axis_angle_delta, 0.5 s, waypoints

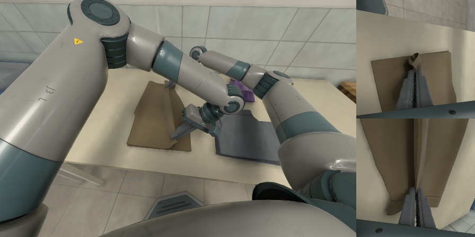R 760 -89 863, 25 58 -77, 15 76 63, 4. L 390 -60 872, 12 62 -78, 15 76 63, 4. Base. Head -12 50. Camera 131 -19 1303, 63 -13 -77, -21 -98 0

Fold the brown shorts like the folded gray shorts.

right position: -0.1 -0.6 -1.4; rotation: 0.96 0.11 0.27 3.6; gripper: 0.1
left position: -0.5 -1.5 -2.4; rotation: 0.99 -0.12 0.02 2.7; gripper: 0.0
base: 0.0 0.0 0.0
